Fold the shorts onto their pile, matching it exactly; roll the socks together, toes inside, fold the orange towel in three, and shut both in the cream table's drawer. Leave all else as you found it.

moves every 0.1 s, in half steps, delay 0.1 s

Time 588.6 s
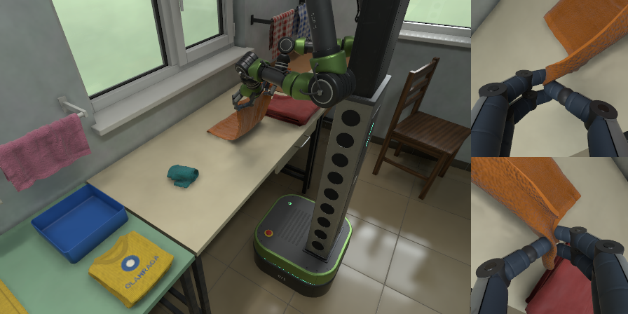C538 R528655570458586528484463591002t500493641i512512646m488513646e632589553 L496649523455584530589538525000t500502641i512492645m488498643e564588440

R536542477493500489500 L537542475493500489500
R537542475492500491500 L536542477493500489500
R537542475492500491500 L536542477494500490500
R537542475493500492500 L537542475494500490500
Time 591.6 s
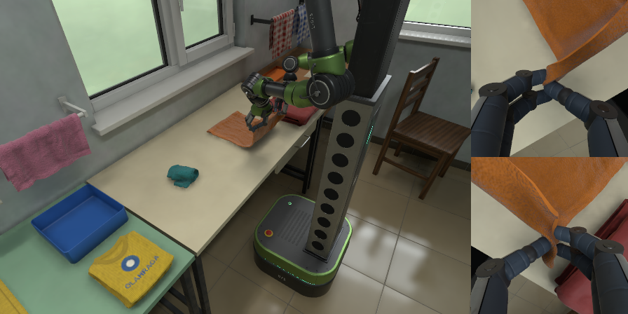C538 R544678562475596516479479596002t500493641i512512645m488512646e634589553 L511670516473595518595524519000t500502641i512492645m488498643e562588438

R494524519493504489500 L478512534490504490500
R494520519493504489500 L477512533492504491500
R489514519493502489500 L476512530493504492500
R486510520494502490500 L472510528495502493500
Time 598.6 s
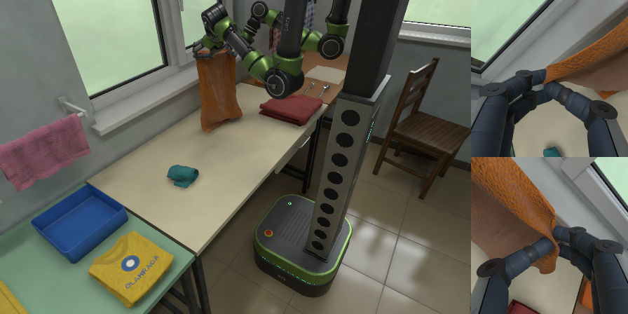C538 R483611599435562543499442581000t500494640i512511646m488512646e596596561 L452600552433560545574557535000t500502641i512492645m488498643e535596470

R459440523508500514500 L459436523510498515500
R462442522508500514500 L462442522508500514500
R466448520509500512500i500482491 L465448521507500511500
R472458516508500509500 L472458516507500508500
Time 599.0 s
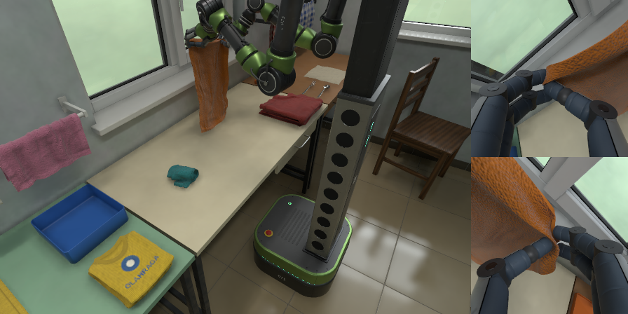C538 R475600604430554547504438578000t500495640i512511646m488512646e589596564 L444589557428551547569561539000t500502641i512492645m488498643e529595475

R480468511505500507500 L480468511505500507500
R490482506 L490480506
hold
hold
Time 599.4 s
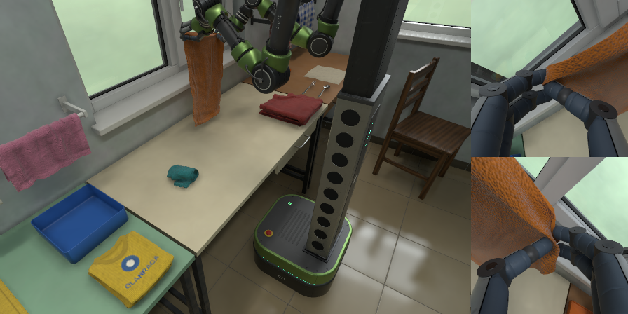C538 R471595606428550548507436577000t500495640i512511646m488512646e585595565 L440584559426547549567563540000t500502641i512492645m488498643e524595479

hold
R503498499
hold
hold
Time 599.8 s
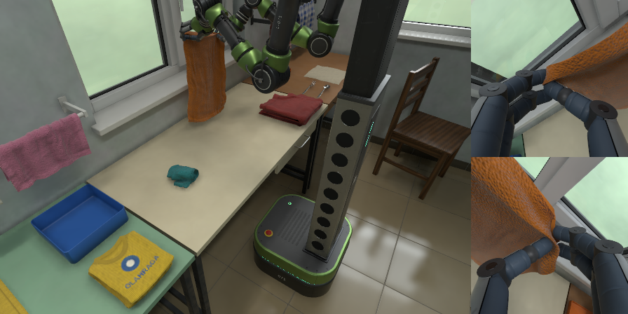C538 R471595606428550548507436577000t500495640i512511646m488512646e585595565 L440584559426547549567563540000t500502641i512492645m488498643e524595479

hold
hold
hold
hold
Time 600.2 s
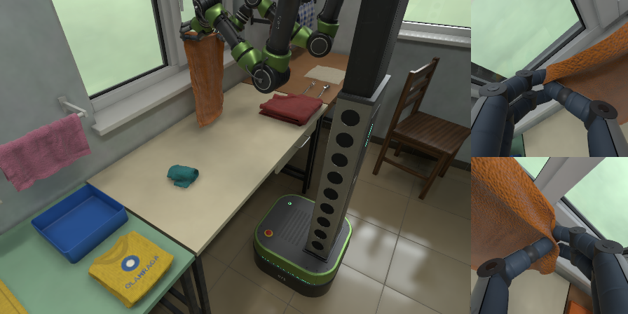C538 R471595606428550548507436577000t500495640i512511646m488512646e585595565 L440584559426547549567563540000t500502641i512492645m488498643e524595479

hold
hold
hold
hold
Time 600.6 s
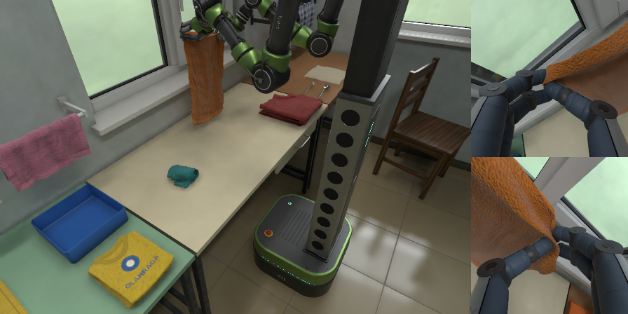C538 R471595606428550548507436577000t500495640i512511646m488512646e585595565 L440584559426547549567563540000t500502641i512492645m488498643e524595479

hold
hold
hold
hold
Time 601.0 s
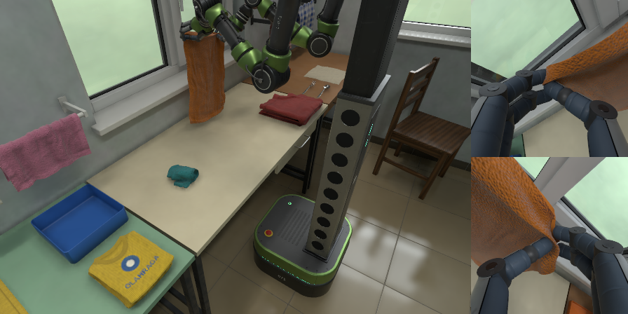C538 R471595606428550548507436577000t500495640i512511646m488512646e585595565 L440584559426547549567563540000t500502641i512492645m488498643e524595479

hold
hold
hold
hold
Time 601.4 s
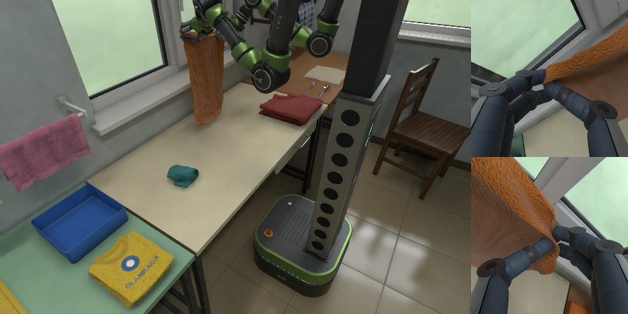C538 R471595606428550548507436577000t500495640i512511646m488512646e585595565 L440584559426547549567563540000t500502641i512492645m488498643e524595479

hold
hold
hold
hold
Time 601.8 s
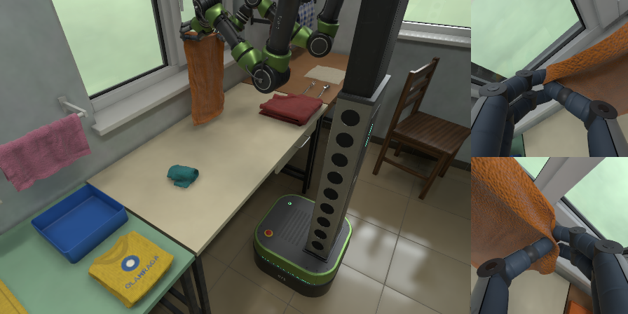C538 R471595606428550548507436577000t500495640i512511646m488512646e585595565 L440584559426547549567563540000t500502641i512492645m488498643e524595479

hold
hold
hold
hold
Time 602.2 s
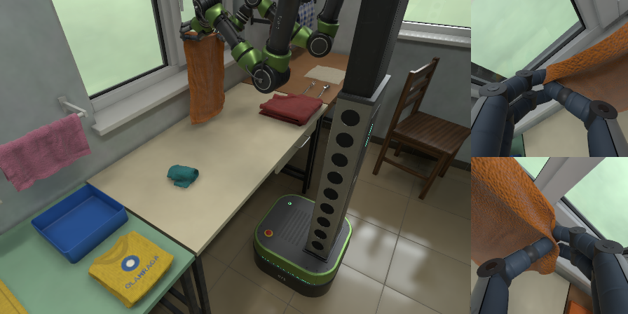C538 R471595606428550548507436577000t500495640i512511646m488512646e585595565 L440584559426547549567563540000t500502641i512492645m488498643e524595479

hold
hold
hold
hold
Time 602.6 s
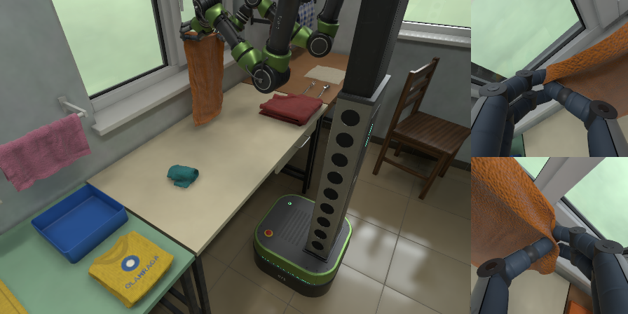C538 R471595606428550548507436577000t500495640i512511646m488512646e585595565 L440584559426547549567563540000t500502641i512492645m488498643e524595479

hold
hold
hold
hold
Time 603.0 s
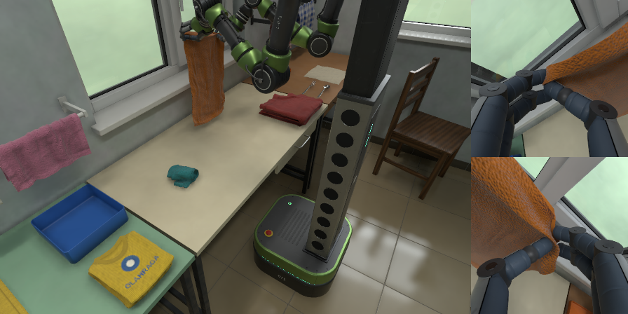C538 R471595606428550548507436577000t500495640i512511646m488512646e585595565 L440584559426547549567563540000t500502641i512492645m488498643e524595479

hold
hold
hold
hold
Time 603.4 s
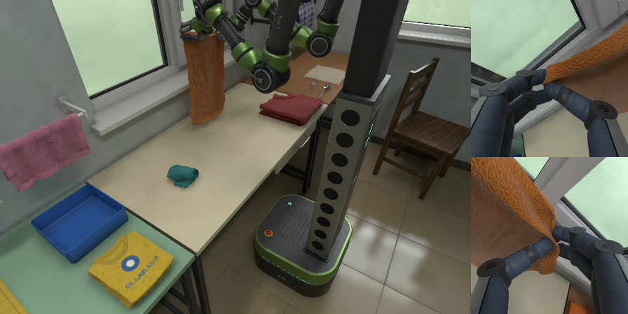C538 R471595606428550548507436577000t500495640i512511646m488512646e585595565 L440584559426547549567563540000t500502641i512492645m488498643e524595479

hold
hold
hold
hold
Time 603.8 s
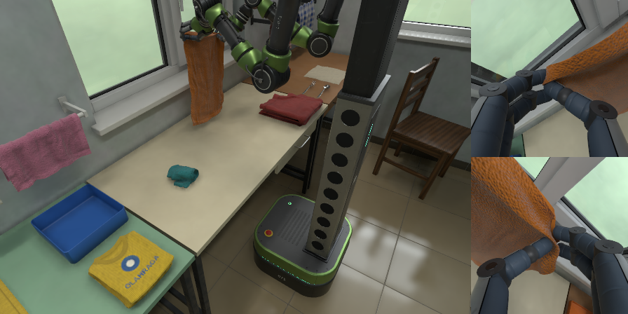C538 R471595606428550548507436577000t500495640i512511646m488512646e585595565 L440584559426547549567563540000t500502641i512492645m488498643e524595479

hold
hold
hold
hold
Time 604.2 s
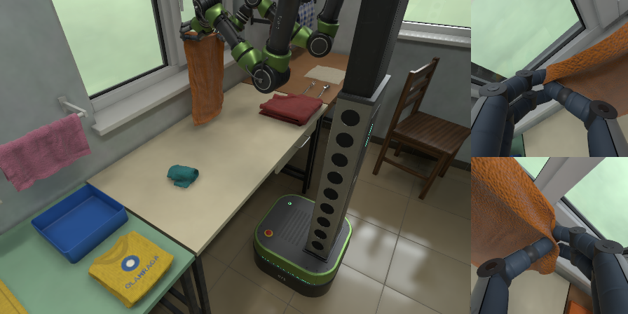C538 R471595606428550548507436577000t500495640i512511646m488512646e585595565 L440584559426547549567563540000t500502641i512492645m488498643e524595479

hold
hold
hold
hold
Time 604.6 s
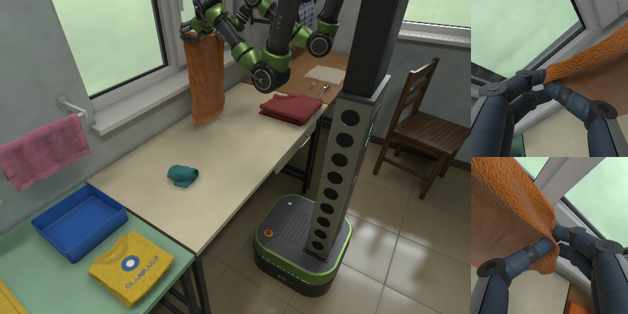C538 R471595606428550548507436577000t500495640i512511646m488512646e585595565 L440584559426547549567563540000t500502641i512492645m488498643e524595479

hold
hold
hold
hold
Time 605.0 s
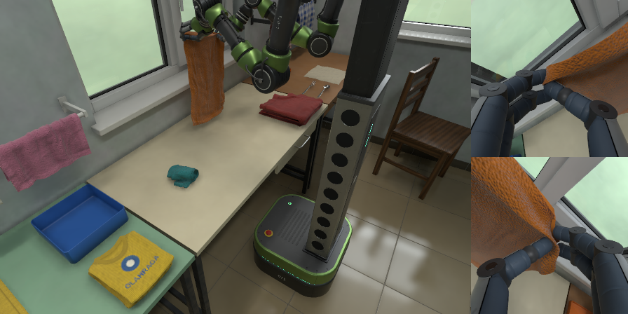C538 R471595606428550548507436577000t500495640i512511646m488512646e585595565 L440584559426547549567563540000t500502641i512492645m488498643e524595479

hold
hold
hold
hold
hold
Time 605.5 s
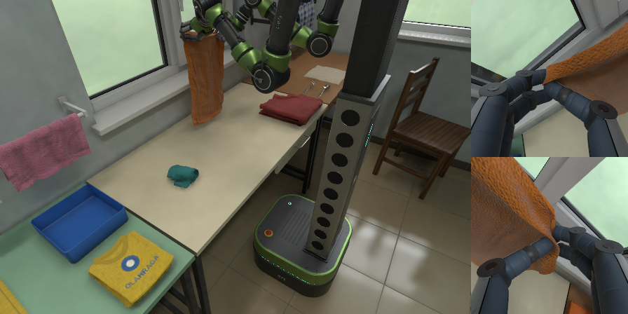C538 R471595606428550548507436577000t500495640i512511646m488512646e585595565 L440584559426547549567563540000t500502641i512492645m488498643e524595479

R507508495 L507508495
R515520490499500497500 L515520490499500497500
R525532484498500496500 L523532483498500496500
R534540478496500495500 L533540479497500494500
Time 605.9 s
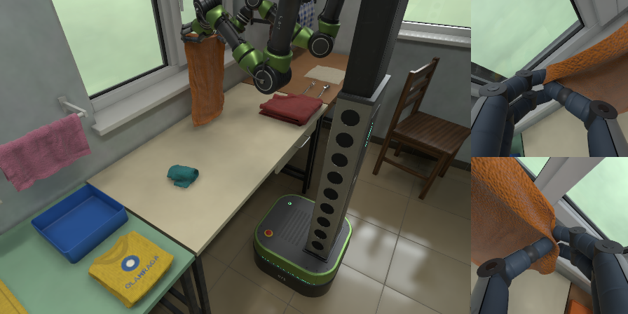C538 R473598605429551548506436577000t500495640i512511646m488512646e588595564 L442587558427548548568562540000t500502641i512492645m488498643e527595477

R544542472497500494500 L542542471495500493500
R551540467495500493500 L551540467495500493500
R556534463495500493500 L559536462495500493500
R560532460493500492500 L563532458493500492500
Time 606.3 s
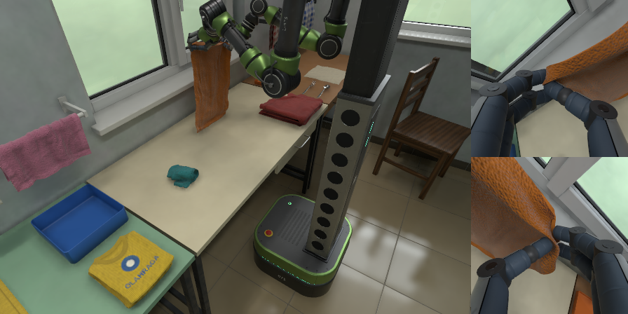C538 R480605600431555546504438579000t500495640i512511646m488512646e594596562 L449594553429552547570560538000t500502641i512492645m488498643e532596472

R563528458494500490500 L565528454493500492500
R566528457494500490500 L567526455494500490500
R566530457494500490500 L566528457494500490500
R563532458493500492500 L564530456494500490500
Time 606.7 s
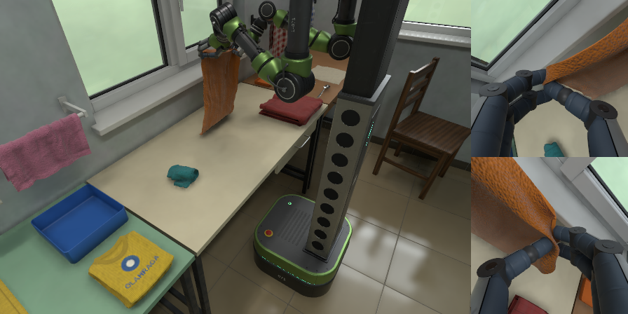C538 R492611592434561544500441581000t500495640i512511646m488512646e605596558 L461600545432558545573558536000t500502641i512492645m488498643e542596464

R560534460493500492500 L563534458493500492500
R557536461493500492500 L560538460493500492500
R556540463494500490500 L557542461494500490500
R555544465494500490500 L556544463494500490500
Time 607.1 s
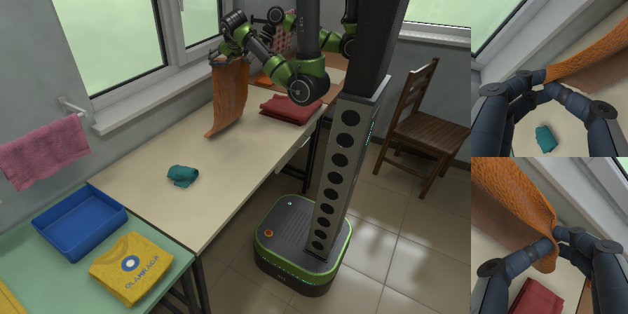C538 R502618585437566542497445583000t500494641i512511646m488512646e616594555 L472606538436564543576555534000t500502641i512492645m488498643e551594455

R554546466494500490500 L556546463494500490500
R552548465493498489500 L555548465492500491500
R552550465493500489500 L553550464493500489500
R551550467492500491500 L553552464494500490500
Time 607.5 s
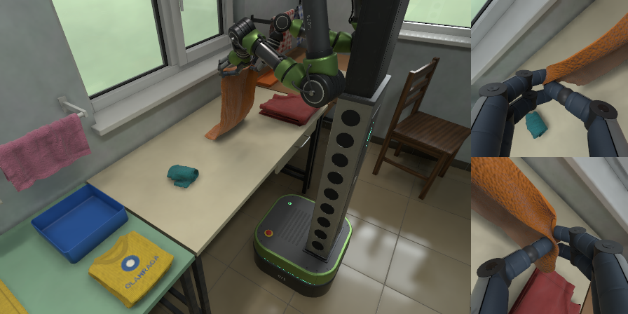C538 R512626579442572539493448585000t500494641i512511646m488512646e625592554 L482615531440569540580551531000t500502641i512492645m488498643e559591446

R549552466493500492500 L552552465494500490500
R548552468493500489500 L551552467493500489500
R547554470493500489500 L548554468493500489500
R546554471493500489500 L548556468493500489500
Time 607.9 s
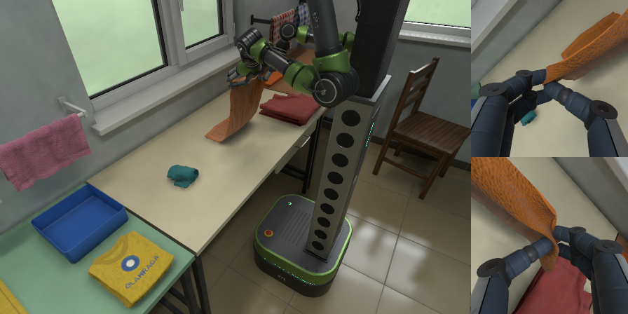C538 R522637572447577535490453588001t500494641i512511646m488512646e634589554 L492626524445575536584547529000t500502641i512492645m488498643e567586437

R545556470493500489500 L547558467493500489500
R545556470491500488500 L546558469491500488500
R544558472491500488500t500517491 L546558469491500488500
R544560472491500488500 L545558470493500489500
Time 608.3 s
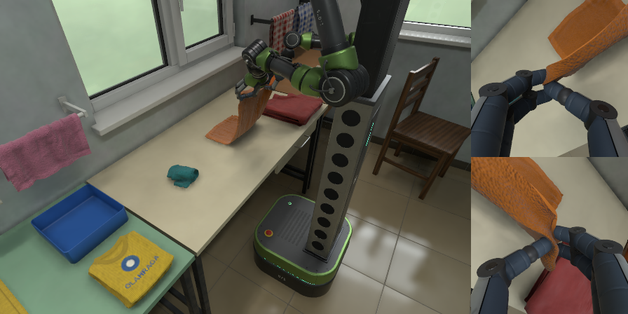C538 R530648567453583531487459590001t500494641i512511646m488512646e639587556 L501637518451581532587542527000t500502641i512492645m488498643e569582431

R542560471493500489500 L545560470493500489500
R542560471493500489500 L545560470494500487500
R541560473491500488500 L544560472492500486500
R541560473492500486500 L544560472492500486500
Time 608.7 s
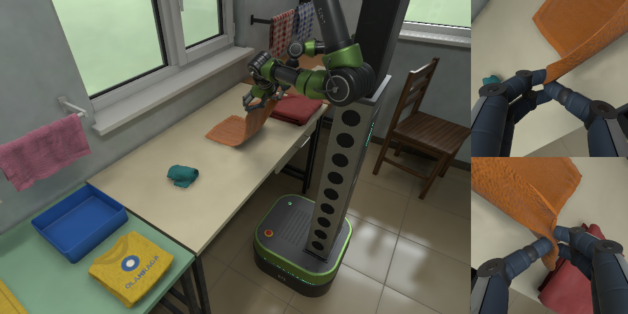C538 R537658562458587528484463592001t500494641i512511646m488512646e641586557 L508647514456585529589537526000t500502641i512492645m488498643e570580428

R540560475492500486500 L542562471492502486500
R540560475492498486500 L539562472492500486500
R536556477491500488500 L538558474491500488500
R534552478491500488500 L534552478493500489500
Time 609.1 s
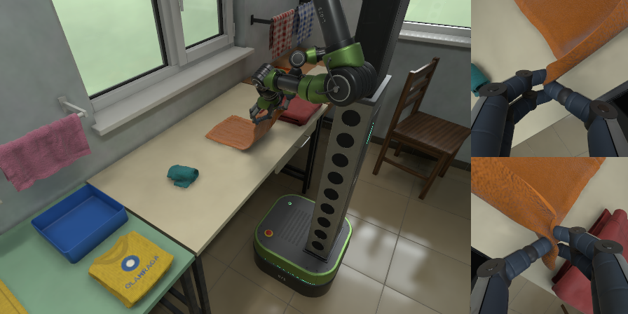C538 R545669557466591523481469593001t500494641i512511645m488512646e642585560 L516658508464590524592531523000t500502641i512492645m488498643e570579425

R526542483492500491500 L527542481493500492500
R519532488495500493500 L520530486495500493500
R511518493 L511518493
hold
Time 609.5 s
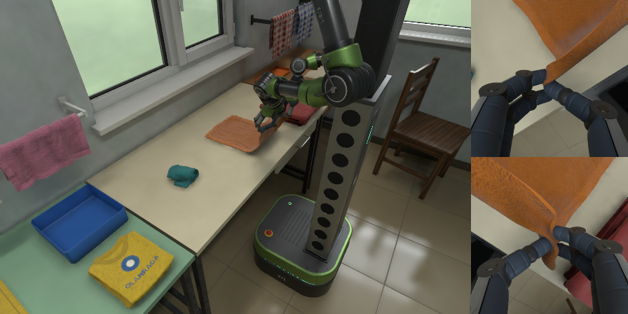C538 R549676554471594519480474594001t500494641i512511645m488512646e641586560 L521666505468593521594527522000t500502641i512492645m488498643e569579424

hold
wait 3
R499500502
R497500501 L499500502
hold
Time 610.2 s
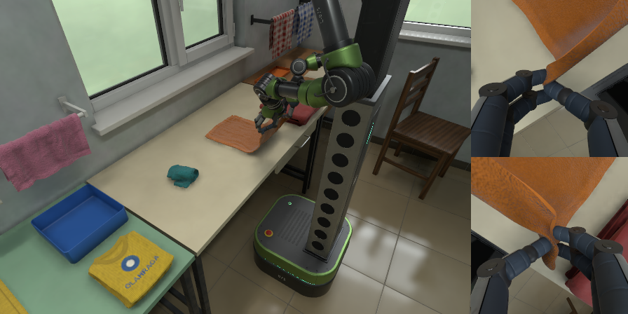C538 R549677554471594519479474594001t500494641i512511645m488512646e641586561 L521666505469593521594527522000t500502641i512492645m488498643e569579424

hold
hold
R498502503498500499500 L495502504498500499500
R494506506498502496500 L491506508498502496500
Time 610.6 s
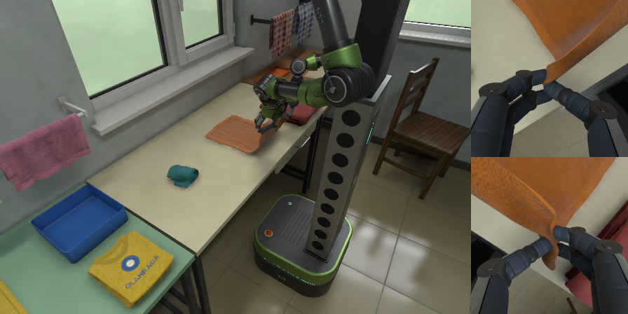C538 R549677554471594519479474594001t500494641i512511645m488512646e641586561 L521666505469593520594527522000t500502641i512492645m488498643e568580425

R490510510494502494500 L485510514497502494500
R486514513493502492500 L479514516493502492500
R481516517492502491500 L475514520492502491500
R480516519493504489500 L471516523492504491500
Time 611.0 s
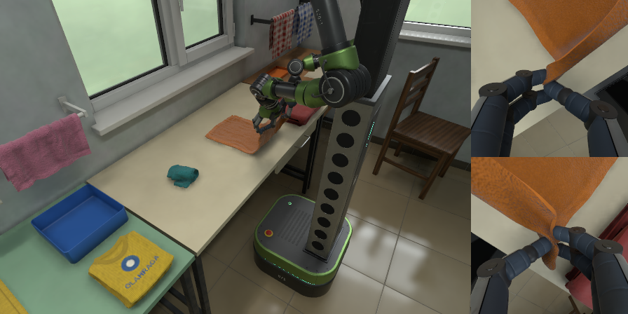C538 R547679555475595516480478595001t500494641i512511645m488512646e636588557 L518668507473594518595524520000t500502641i512492645m488498643e567584432

R479514520493504489500i500483492 L469514526493504489500
R480512519493504489500 L467514525491504488500
R480508519493502489500 L467512525492502491500
R477506519493502492500 L467510525493502492500
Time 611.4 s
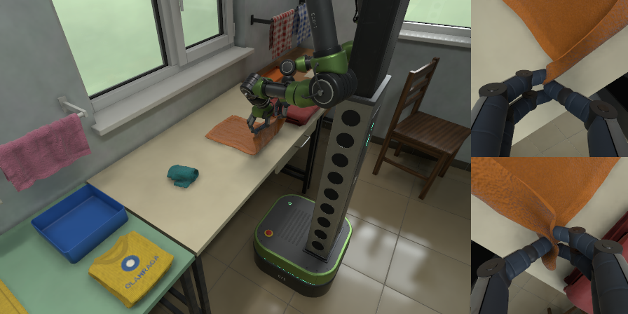C538 R544681558481597513480484597000t500494641i512511645m488512646e630591555 L513671511479597514597519517000t500502641i512492645m488498643e563588439

R477506519495502493500 L467508525495502493500
R477504519495502493500 L466506527
R477504519495502493500 L467506525496500495500
R477504519495502493500 L469508526494500494500
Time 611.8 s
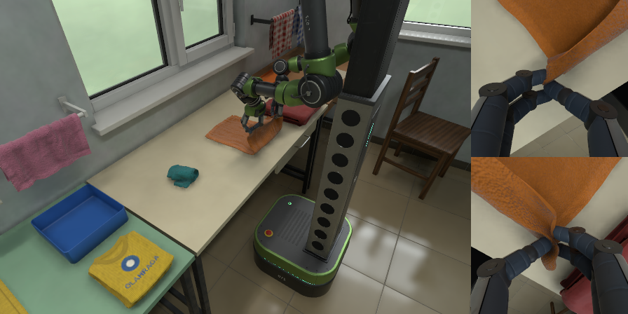C538 R540682562487599509481489598000t500494641i512510645m488512646e620593554 L506673517484598511598515516000t500502641i512492645m488498643e556592449

R478506518495502493500 L470510524494502494500
R478508518495502493500 L470512524497502494500
R479510516495502493500 L469514522497502494500
R480512514497500494500 L470518520497500494500
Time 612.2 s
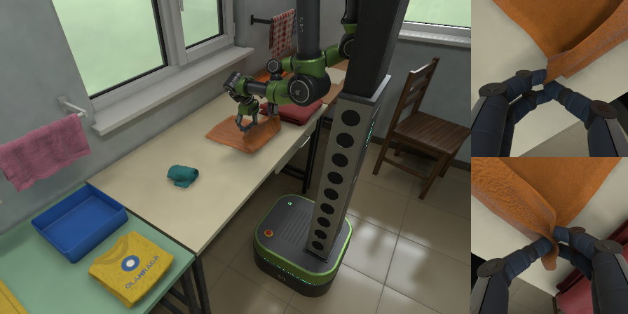C538 R536684566492600505482493598000t500494641i512510645m488512646e612595555 L501675521488599508598511514000t500502641i512492645m488498643e549595457

R480514514497500494500 L473522519494502494500
R483518513497502494500 L475526520494502494500
R483520513495502493500 L476528518496502495500
R483520513 L476528518497500494500
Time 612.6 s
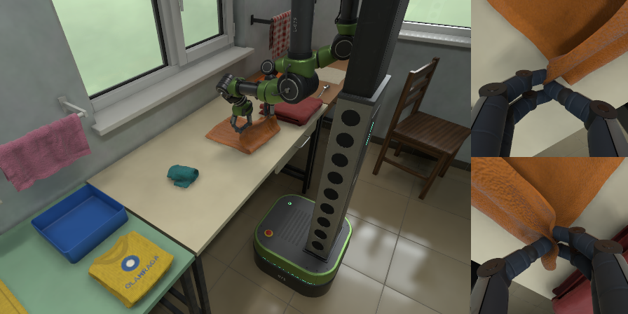C538 R533686568495600503482496598000t500494641i512510645m488512645e607596557 L496679524491599505599508513000t500502641i512492645m488498643e543596462

R484520512496500495500 L477530517497500494500
R487518511496502495500 L479530516497500494500
R488518509496502495500 L481532512496500495500
R489520507497502494500 L484532512496500495500
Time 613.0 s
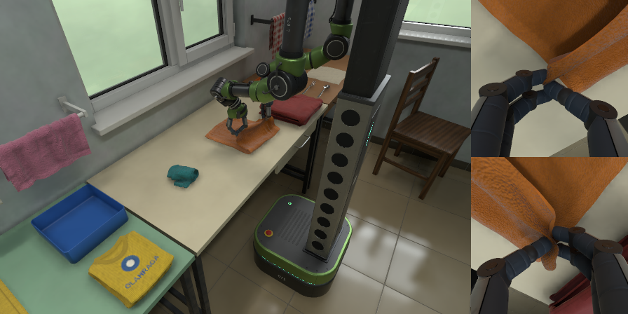C538 R529690570499600500482499598000t500494641i512510645m488512645e599596560 L492684528495600503599504513000t500502641i512492645m488498643e536596469

R489520507 L484532512497500494500
R491520508498502496500 L484532512497500494500
R492522507498502496500 L485534510495500493500
R492522507498500496500 L488536509
